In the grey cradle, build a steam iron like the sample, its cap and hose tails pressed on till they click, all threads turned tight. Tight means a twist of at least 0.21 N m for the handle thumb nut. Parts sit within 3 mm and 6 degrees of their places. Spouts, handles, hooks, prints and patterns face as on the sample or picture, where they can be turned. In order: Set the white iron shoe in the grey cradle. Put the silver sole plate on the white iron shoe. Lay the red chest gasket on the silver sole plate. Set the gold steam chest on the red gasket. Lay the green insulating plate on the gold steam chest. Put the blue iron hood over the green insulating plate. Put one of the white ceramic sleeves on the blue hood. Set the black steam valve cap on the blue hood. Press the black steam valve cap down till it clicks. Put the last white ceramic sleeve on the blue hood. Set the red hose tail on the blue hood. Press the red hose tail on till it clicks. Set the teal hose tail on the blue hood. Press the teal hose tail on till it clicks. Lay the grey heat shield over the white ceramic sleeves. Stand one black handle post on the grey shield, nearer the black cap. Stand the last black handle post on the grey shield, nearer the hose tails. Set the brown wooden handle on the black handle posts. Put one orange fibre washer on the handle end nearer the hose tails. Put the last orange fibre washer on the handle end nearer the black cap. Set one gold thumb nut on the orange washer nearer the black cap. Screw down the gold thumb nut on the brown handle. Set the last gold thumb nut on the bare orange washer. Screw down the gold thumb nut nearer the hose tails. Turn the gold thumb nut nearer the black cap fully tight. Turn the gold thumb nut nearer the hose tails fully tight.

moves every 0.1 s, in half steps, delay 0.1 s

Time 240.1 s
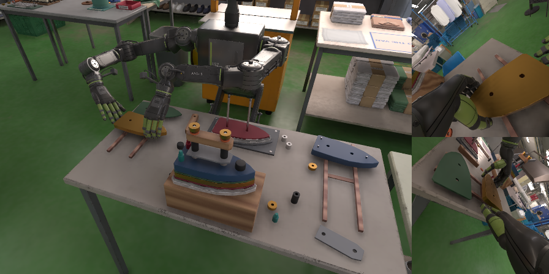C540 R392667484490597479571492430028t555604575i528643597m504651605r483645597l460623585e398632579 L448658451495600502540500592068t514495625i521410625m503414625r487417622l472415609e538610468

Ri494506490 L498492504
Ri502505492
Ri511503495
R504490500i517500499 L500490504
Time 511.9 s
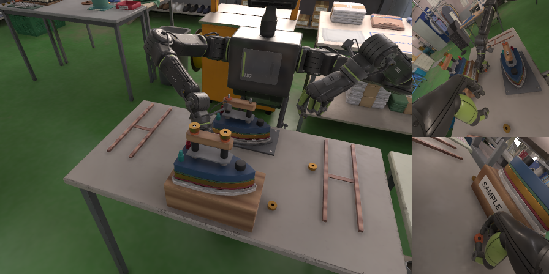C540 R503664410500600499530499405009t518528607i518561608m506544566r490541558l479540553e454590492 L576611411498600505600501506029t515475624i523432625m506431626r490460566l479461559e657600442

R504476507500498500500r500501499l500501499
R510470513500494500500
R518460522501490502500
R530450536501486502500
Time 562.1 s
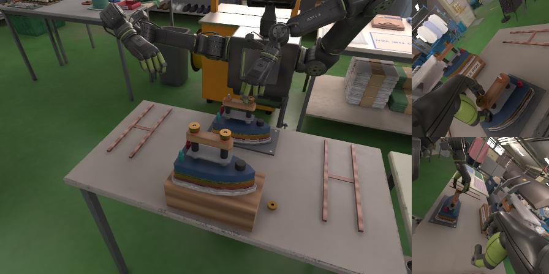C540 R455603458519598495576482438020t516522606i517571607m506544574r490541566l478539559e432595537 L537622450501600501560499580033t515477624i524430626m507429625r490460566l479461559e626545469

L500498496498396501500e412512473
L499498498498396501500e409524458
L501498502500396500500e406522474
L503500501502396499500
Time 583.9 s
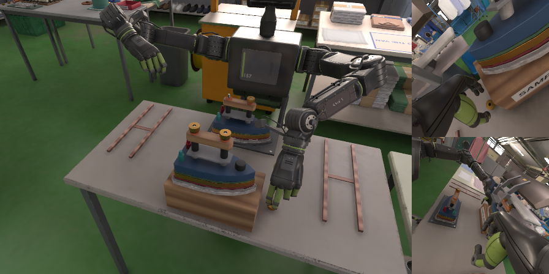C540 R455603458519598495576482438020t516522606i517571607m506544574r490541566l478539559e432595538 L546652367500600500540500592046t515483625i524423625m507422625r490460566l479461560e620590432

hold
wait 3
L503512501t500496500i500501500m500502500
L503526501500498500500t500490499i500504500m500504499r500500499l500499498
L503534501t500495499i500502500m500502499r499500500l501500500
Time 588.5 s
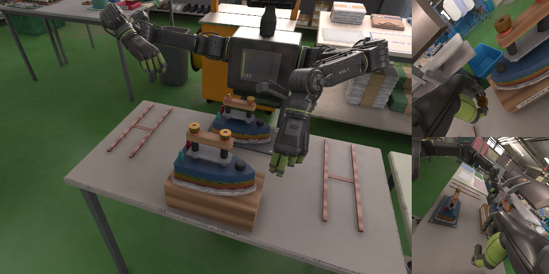C540 R455604458519598495576482438020t516522606i517571607m506544574r490541566l478539559e432596538 L544623371499600500537501593019t515471624i524436625m506437625r490457556l478458551e618578437

L458452575500486500500
L455478586500486500500
L458494591500486500500
L463498596500486500500e477462528
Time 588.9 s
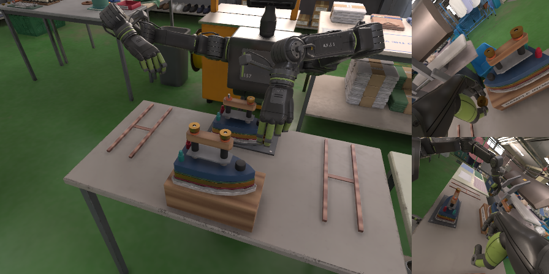C540 R455603458519598495576482438020t516522606i517571607m506544574r490541566l478539559e432595537 L535612386499600499529501596019t514471624i524436625m506437625r490457556l478458551e614568442

L468498600500488500500e476462530
L473500601502488499500e476466530
L476500602502488499500t502482494i498509497m500509496e474468531
L480498600500490500500t502480493i498510497m500510496e475468533
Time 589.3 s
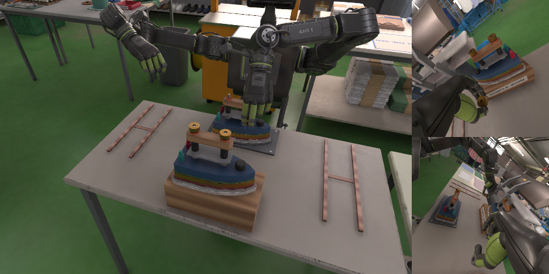C540 R455604458519598495576482438020t516522606i517571607m506544574r490541566l478539559e432595537 L527613407500600499519501598019t514471624i524437625m506437625r490457556l478458551e609561448

L483498602500490500500t502482494i498509497m500509496e474470534
L484498604501490502500t502480493i498510497m500510496e470470536
L484500604503490501500t502479493i498511497e468472540
L486500603502490499500
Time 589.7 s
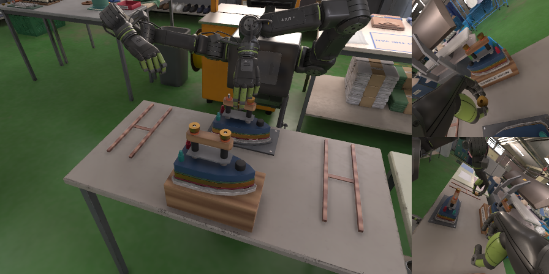C540 R455603458519598495576482438020t516522606i517571607m506544574r490541566l478539559e432595537 L523613429499600499511501599019t515471624i523436625m506437625r490457556l478458551e604554456

L488498595500492500500
L489498585500492500500
L494498566
L496498544502496499500t501485496i499508497m500507497
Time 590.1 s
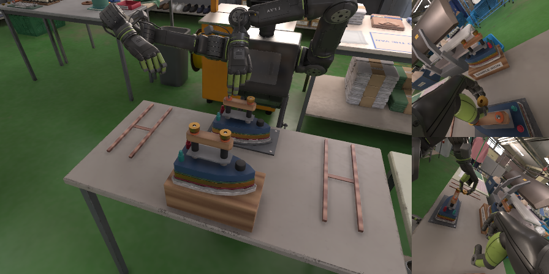C540 R455603458519598495576482438020t516522606i517571607m506544574r490541566l478539559e432595537 L520613450500600499505501600019t515471624i523436626m506437625r490457556l478458551e597549464

L498498524
L500498512
L503498505501500502500i499508498
hold
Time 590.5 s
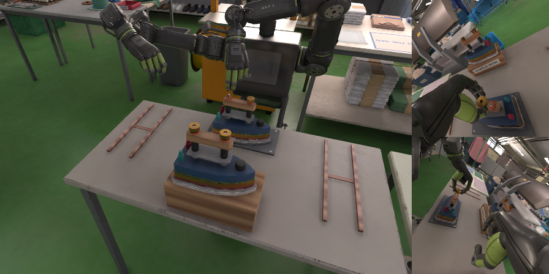C540 R455603458519598495576482438020t516522606i517571607m506544574r490541566l478539559e432595537 L519613457500600500503500600020t515471624i523436625m506437625r490457556l478458551e594548467

hold
hold
hold
hold
L500504500496500500500
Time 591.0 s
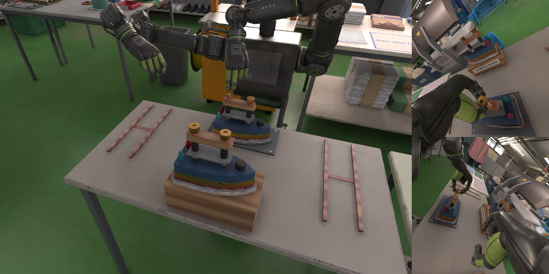C540 R455603458519598495576482438020t516522606i517571607m506544574r490541566l478539559e432595537 L519613457500600500503500600020t515471624i524436625m506437625r490457556l478458551e594548467

L500512500492500498500
L501516502491500496500
L501518502490500499500
L501516502493500500500e486508492
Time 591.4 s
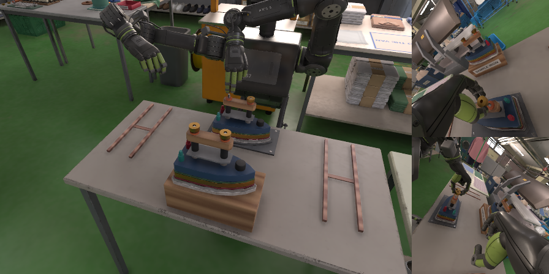C540 R455603458519598495576482438020t516522606i517571607m506544574r490541566l478539559e432595537 L518616457501600495503505600020t515471624i524436625m506437625r490457556l478458551e592548468

L503514501e488514484
L503512501e491510489
L503510501
L503510501t502483495
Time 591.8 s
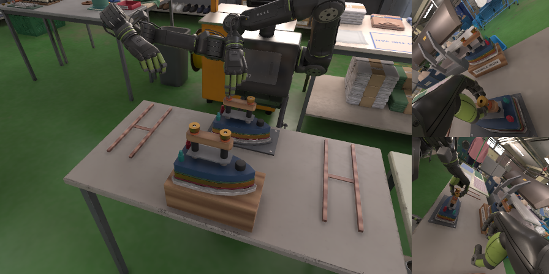C540 R455603458519598495576482438020t516522606i517571607m506544574r490541566l478539559e432595537 L518619457501600492503508600019t515471624i524436625m506437625r490457556l478458551e590549466

Lt503481494i499509497m500509497e493510488
Lt503480494i498511497
Lt503479493i498511496m499511496
Lt501485496i499508498m499507497
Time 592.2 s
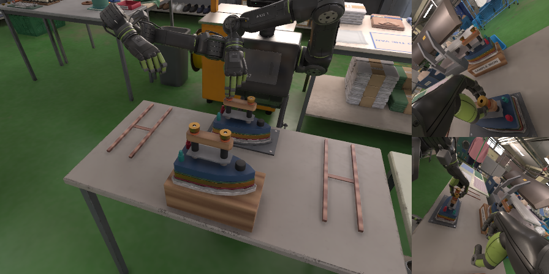C540 R455603458519598495576482438020t516522606i517571607m506544574r490541566l478539559e432595537 L518621457502600493503507600019t515471624i524436625m507437625r490457556l478458551e590551465

hold
hold
hold
hold
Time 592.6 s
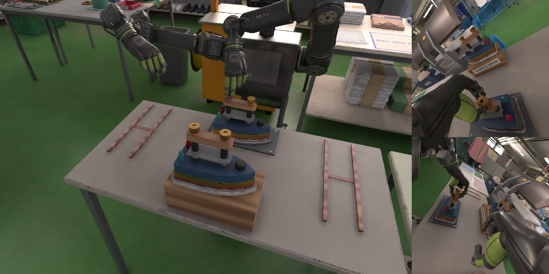C540 R455603458519598495576482438020t516522606i517571607m506544574r490541566l478539559e432595537 L518621457502600493503507600019t515471624i524436626m506437625r490457556l478458551e590551464

hold
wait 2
L502500499503500501500
L502502499508500502500
L502504499511500503500
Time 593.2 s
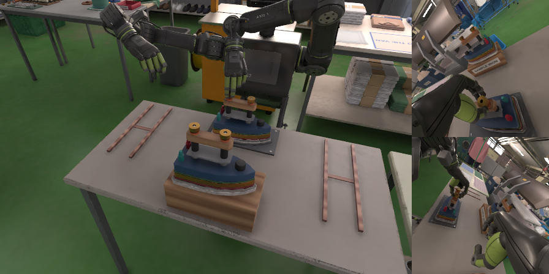C540 R455603458519598495576482438020t516522606i517571607m506544574r490541566l478539559e432595537 L518621457501600494503506600019t515471624i524436626m506437625r490457556l478458551e590551464

L502502499510508501500
L502502499507544500500
L501500502503584501500t502482495i498509497m500508497
L501500502501604502500t503480494i498510497m500509497
